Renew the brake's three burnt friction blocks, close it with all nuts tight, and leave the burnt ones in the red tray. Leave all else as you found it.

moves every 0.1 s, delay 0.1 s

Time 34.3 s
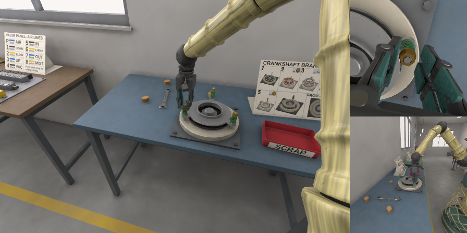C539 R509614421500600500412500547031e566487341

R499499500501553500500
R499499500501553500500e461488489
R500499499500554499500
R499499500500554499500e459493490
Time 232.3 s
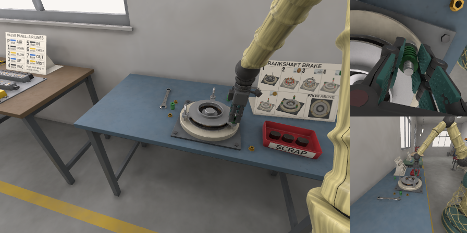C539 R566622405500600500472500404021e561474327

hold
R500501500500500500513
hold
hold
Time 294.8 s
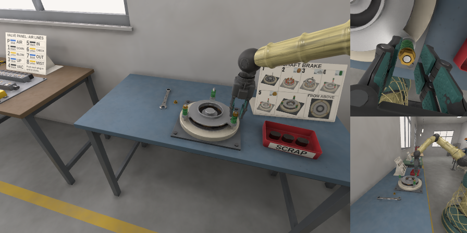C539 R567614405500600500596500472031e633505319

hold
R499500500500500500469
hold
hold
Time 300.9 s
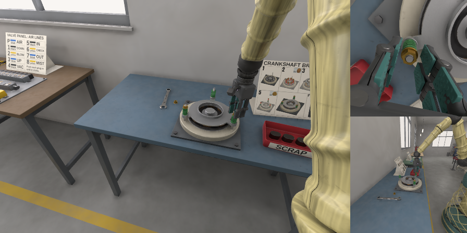C539 R566615405500600500453500588031e550470323

R500500500499448500500
R500500500500448500500
R499500499500448500500
R499499499500448501500
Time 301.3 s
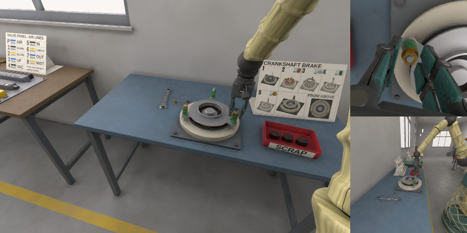C539 R567615405500600500408500539031e565470322

R500499500500448501500e550510496
R500500500499448500500
R500500500500447500500
R499500500500447500500e547517497
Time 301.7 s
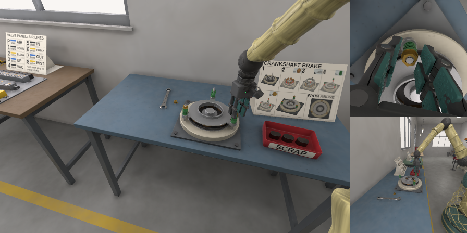C539 R566614405500600500408500462031e585474320

R500500499500448500500
R500500500499448500500
R499500500499448500500
R499500500499448501500e541526499
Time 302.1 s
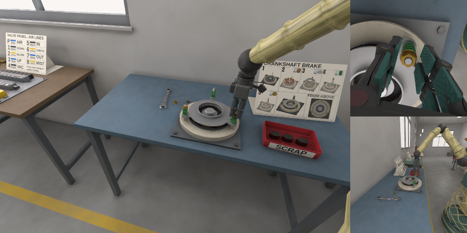C539 R566614405500600500462500407031e604482319

R500500499500448501500
R500500499500448500500e536527499
R499500499500448500500
R499500500499448500500
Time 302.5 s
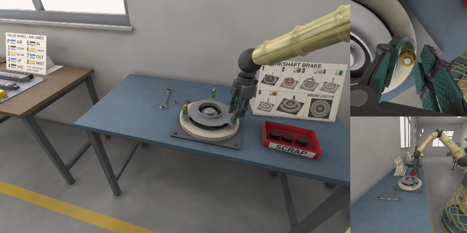C539 R566614405500600500539500408031e620493319

R499500500499449500500
R499500500500456500500e521523501
R500500499500466501500
R500499499500481501500
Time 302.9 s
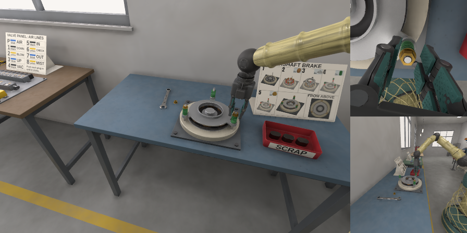C539 R566614405501600500591500458031e631504319

hold
hold
R499500500500500500469
hold
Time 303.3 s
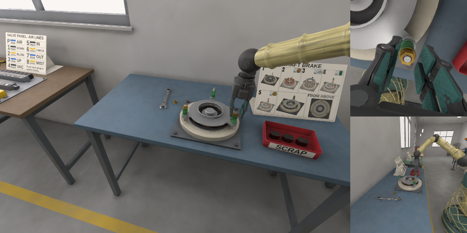C539 R566614405500600500597500474031e634506319

hold
hold
R501499499500503499500
R501500499500514499500
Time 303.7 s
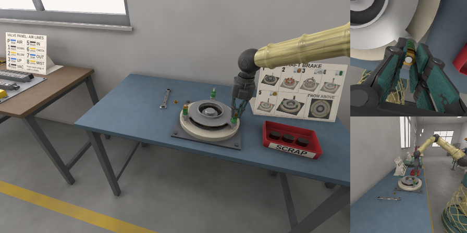C539 R566614405499600500597501474015e634506319

R501500499500528499500
R501500499500541499500e482481500
R501500499500550499500
R501500499500555499500
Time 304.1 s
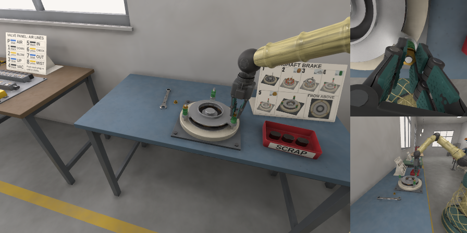C539 R566614405499600500581501441015e629501319

R501500500500556499500e467471500
R501500500500556499500
R501500499500556498500
R501500499499556498500e458472502
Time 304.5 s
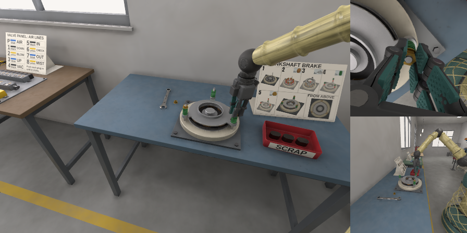C539 R566614405499600501512501401015e617490319

R501500500499556499500
R501499499500556499500
R501499499500556498500
R501499500500555498500
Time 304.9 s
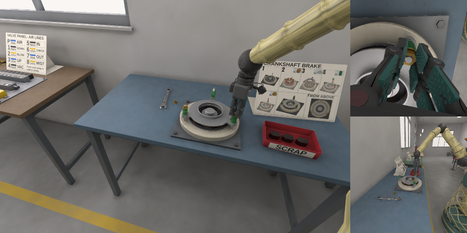C539 R566615405499600500435499424015e599479319

R501499500500556498500e450484504
R501499500500556499500
R501499500500556499500
R501499500500556498500
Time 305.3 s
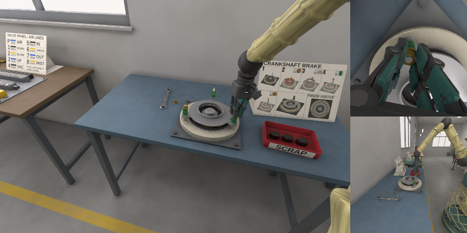C539 R566615405499600500400499495015e580473321

R501499500500556498500
R500499500500555498500
R500499500500556499500
R500499500500556499500
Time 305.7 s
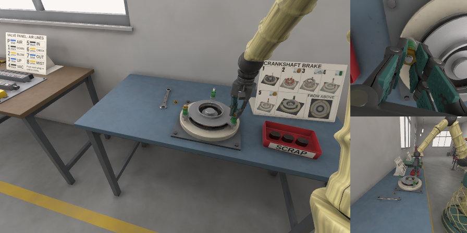C539 R566615405499600500428499570015e558470323

R500499500500556499500
R500499500499555498500
R500499500499555498500e450512507
R500499500500555499500
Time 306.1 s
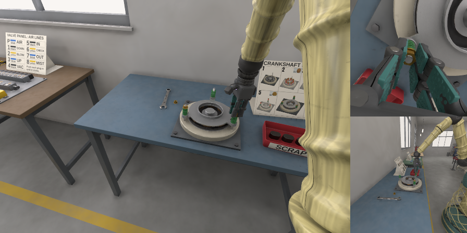C539 R566615405499600500503500600015e537473325

R500499500501555499500
R500499500500555499500
R500499500500553499500
R500499500500546498500
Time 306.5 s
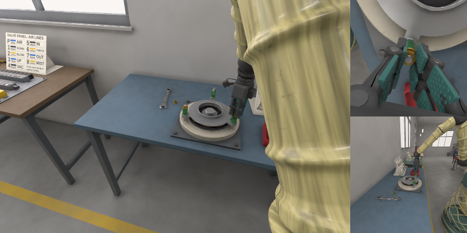C539 R566615405499600500575501566015e519479328

R499499500500535498500
R499499500500520499500
hold
hold
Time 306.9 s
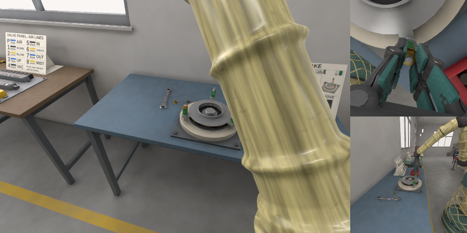C539 R566615405500600500598500519015e506485330

R500499500500500500517
hold
hold
hold
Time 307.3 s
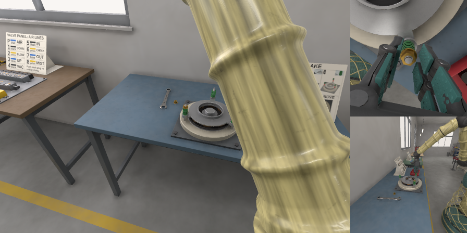C539 R566615405500600500598500518032e506486330

hold
hold
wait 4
R500492499500499500500
R500485500500497500506
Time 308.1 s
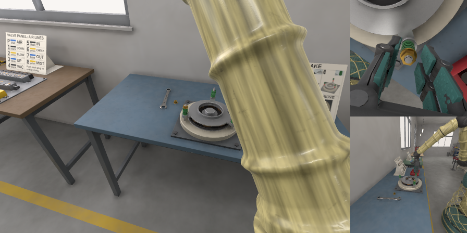C539 R566615405500600500598500519032e506485330

R496482504500488500500
R491485509500477500500
R483491518500466500500
R474498527500458500500
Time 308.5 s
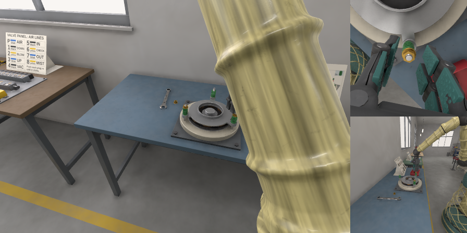C539 R564608408500600500591500542038e508482327

R469500533500454500500
R467500534500452500500
R467500534500451500500
R467500534500450501500
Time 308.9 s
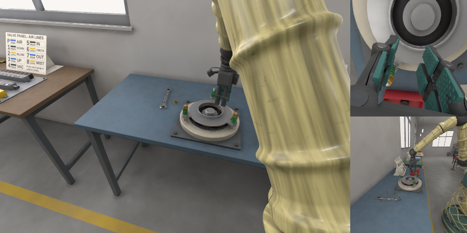C539 R551608422501600500543500590038e515481329

R467500534500450501500
R467500534500451501500
R466500534500451501500
R467500534500451501500
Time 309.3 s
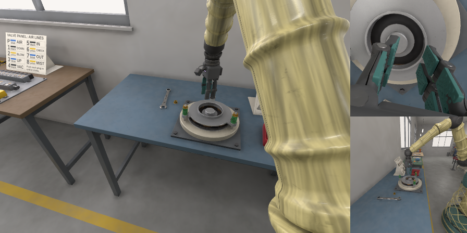C539 R536608436500600499470501595038e524484336

R467501534500451501500
R467501534500451501500
R467501534500451500500
R467501534501451501500
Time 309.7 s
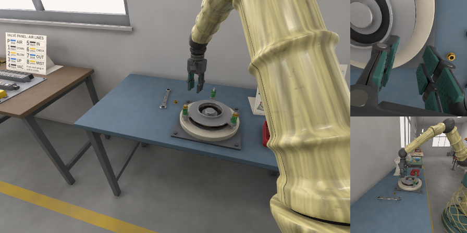C539 R522608451501600499413501550038e532492346

R468502533501451501500
R470504531500451501500
R472509528500451501500
R475514525500451501500
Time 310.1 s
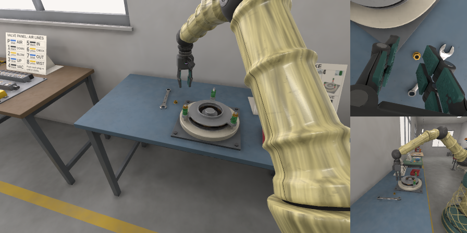C539 R509609465500600499402500479038e536505356

R480519520500451500500
R483524516500450500500
R486530513500450501500
R490535509500451501500
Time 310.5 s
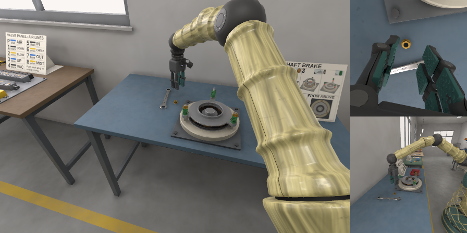C539 R500617474501600499442500418038e536520365

R495538505500453501500
R497538502500456501500
R498530500501467501500
R499520500501479500500
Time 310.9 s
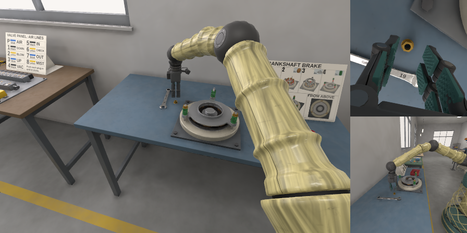C539 R498633476500600499505499400038e539533371

R500508499500490500500
hold
hold
hold
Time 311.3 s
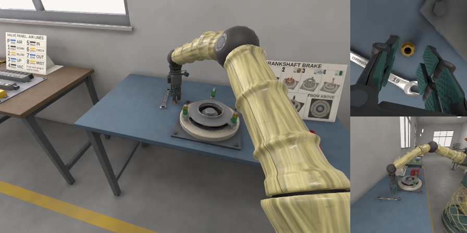C539 R498637476500600500519500402038e540536372

R499503500501503500500
R499508500501507500500
R499513500500510500500
R500515500500510500500
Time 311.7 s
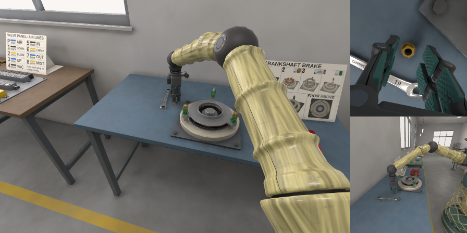C539 R498639476500600500512500401038e540537372

R500514500500506500500
R500510500500503500500
hold
R499501500
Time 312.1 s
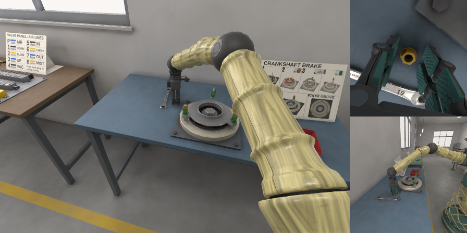C539 R498645476500600500503500400038e538540373

R500500499500500500462
R500500499
hold
hold
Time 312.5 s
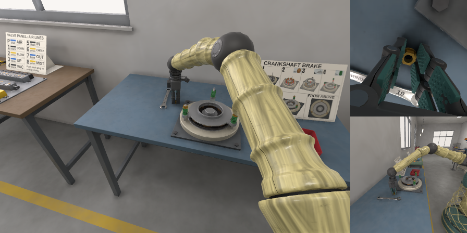C539 R498645476500600500503500400015e538540373

hold
hold
R500492500500498500500
R500483500500494500500
R501468499500485500500
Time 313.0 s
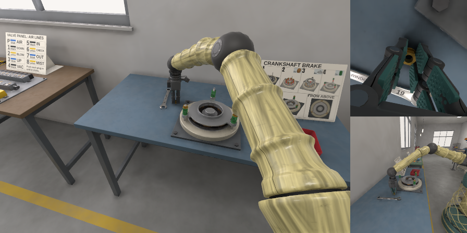C539 R498644476500600500505500400015e539540373

R503458498500476500500
R508452497500468500500
R514451496499463500500
R522453493499460500500
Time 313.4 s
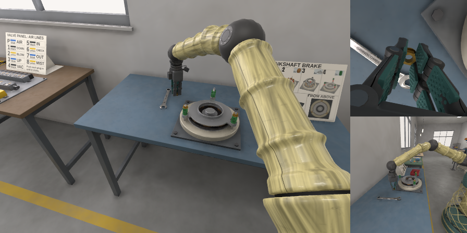C539 R500628476500600501537501407015e543531370

R529458490499459500500
R537466488499459500500e545480489
R542474486499460500500e549485489
R547483485499462500500
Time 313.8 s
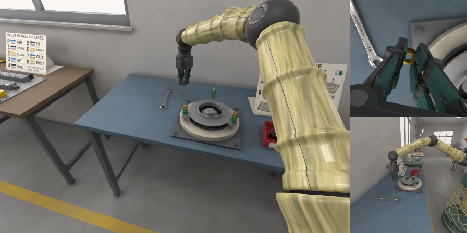C539 R512610472500600501583500445015e559520366

R549489484499464500500
R549494484499467500500
R549498484499469500500
R548500485499471500500
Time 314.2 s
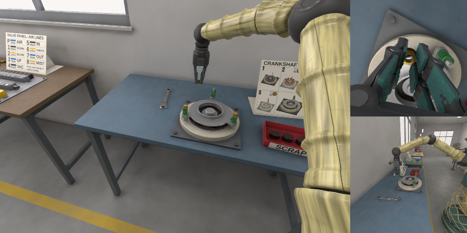C539 R533604465500600501600500496015e581516359

R544500486499473499500
R531500489499480499500e535510490
R518500493499488500500e535523496
R509500497500495500500e524520499
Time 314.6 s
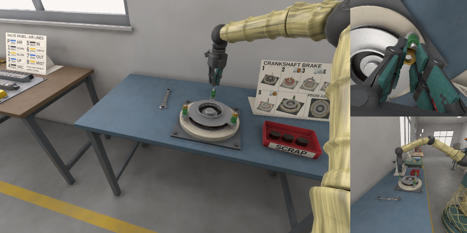C539 R551604460500600500594500534015e599517354

Re509508500
hold
hold
hold
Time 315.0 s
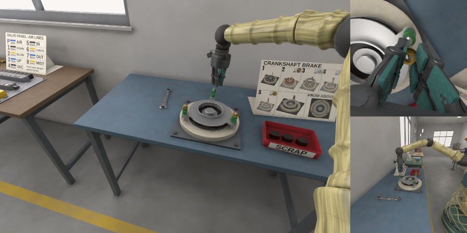C539 R553604459500600500592500538015e605522353

hold
R498504503
R495508505e497510507
R494511506
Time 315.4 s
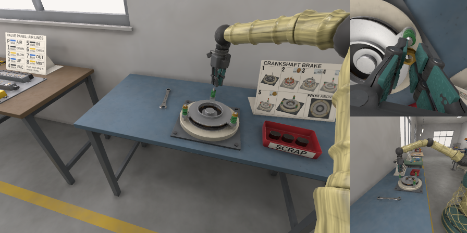C539 R553605459500600500593500538015e604523354

R496512505
R497510503500500500500
R498509500
R499508499
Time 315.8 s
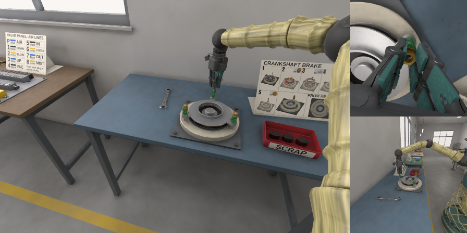C539 R551610462500600500593500538015e603526356

R499508499
R499505500
hold
hold
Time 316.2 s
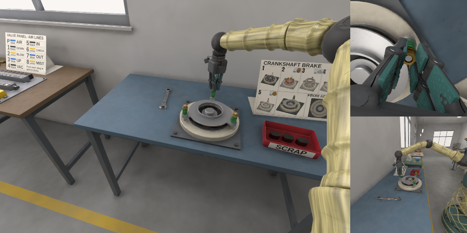C539 R551613462500600500593500538015e602527357

R499501499500513500500
R499501499500529500500e497496500
R499501499500542500500
R499501499501551500500
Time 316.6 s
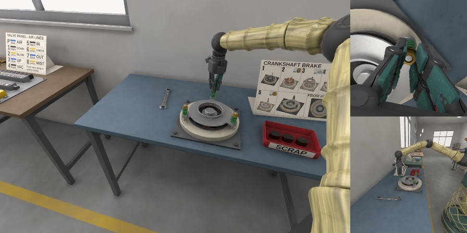C539 R551613462500600500598500519015e602526357

R499501499501555500500
R499501499500556500500e489489499
R499501499500555500500
R499501499500555499500
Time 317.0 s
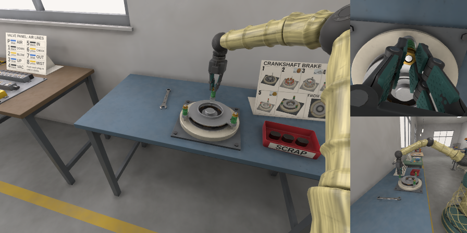C539 R552613462500600500583500444015e598521356

R499501499500556499500
R499501499500556499500e484487499
R499501499501555499500
R500501499501555499500
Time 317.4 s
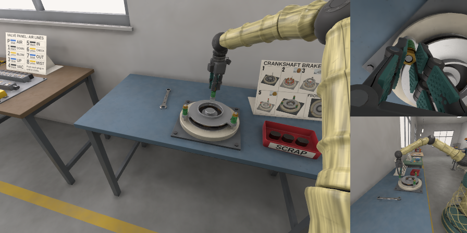C539 R552613462500600500515500401015e591515356

R500501499500556499500
R500501499500556500500
R500501499500556499500e478488498
R500501499500555499500
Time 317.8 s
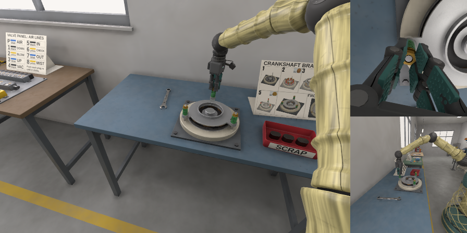C539 R552613462499600500438500422015e582509355

R500501499500555499500
R500501499500556499500
R500501499500556499500
R500501499500555499500
